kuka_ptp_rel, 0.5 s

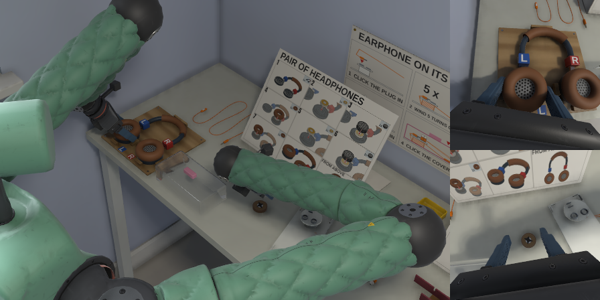R joints 94 37 -110 120 47 -76 -80, 737 -86 78, 57 -6 -82, -11 -99 0, 60. L joints 117 -12 144 115 -61 -59 42, 742 404 34, 53 -25 -81, -43 -90 0, 79. Torso joints 612. Camera -327 -737 1324, 60 44 -67, 59 -81 1

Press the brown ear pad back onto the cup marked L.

R: PTP_REL {A1 0.05, A2 0.24, A3 0.00, A4 0.40, A5 -0.20, A6 -0.08, A7 0.18}
L: PTP_REL {A1 1.29, A2 -0.51, A3 -0.32, A4 0.89, A5 -0.73, A6 -0.12, A7 0.49}
L: GRIP(70.0)
